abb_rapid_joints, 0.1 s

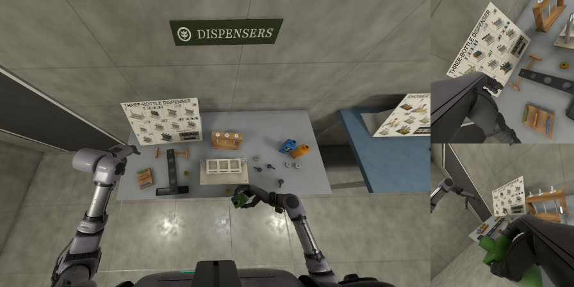R joints -32 21 118 87 -65 -14, 209 -120 169, -38 80 -46, 90 43 0, 46, tips 15 17 124, 23 77 125, 5 77 125, -12 43 56, -28 40 51. L joints -6 35 122 29 -88 -2, 394 404 240, -22 22 -95, -92 26 28, 96, tips 15 12 123, 26 -105 124, 5 -106 125, -16 -106 122, -40 -102 103. Torso joints 729. Base. Camera 216 -2 917, 36 -1 -93, -3 -100 0
T_ROB_R: MoveAbsJ [-32.4,20.9,118.0,86.6,-65.2,-13.6], vmax, fine, tool0;
T_ROB_R: g_MoveTo 45.5;
T_ROB_R: Set_thumb [15.0,16.9,124.3];
T_ROB_R: Set_index [23.2,77.5,125.3];
T_ROB_R: Set_middle [5.0,77.5,125.3];
T_ROB_R: Set_ring [-11.8,42.9,55.7];
T_ROB_R: Set_little [-27.7,40.0,51.2];
T_ROB_L: MoveAbsJ [-6.4,35.1,121.6,29.2,-88.5,-2.4], vmax, fine, tool0;
T_ROB_L: g_MoveTo 96.0;
T_ROB_L: Set_thumb [15.0,12.0,123.1];
T_ROB_L: Set_index [25.9,-105.4,124.4];
T_ROB_L: Set_middle [5.0,-106.2,125.3];
T_ROB_L: Set_ring [-16.1,-106.4,121.7];
T_ROB_L: Set_little [-39.7,-102.0,103.2];
Set_torso [729.4];
Set_base [0.0,0.0,0.0];

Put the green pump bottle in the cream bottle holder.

T_ROB_R: MoveAbsJ [-29.9,18.4,112.7,91.1,-63.1,-13.9], vmax, fine, tool0;
T_ROB_R: g_MoveTo 30.8;
T_ROB_R: Set_thumb [19.8,56.5,110.8];
T_ROB_R: Set_index [21.2,54.9,120.3];
T_ROB_R: Set_middle [5.0,57.5,119.2];
T_ROB_R: Set_ring [-11.6,42.4,55.8];
T_ROB_R: Set_little [-27.5,40.1,51.2];
T_ROB_L: MoveAbsJ [-6.4,35.2,121.6,29.3,-88.5,-2.4], vmax, fine, tool0;
Set_base [-0.1,0.0,0.0];
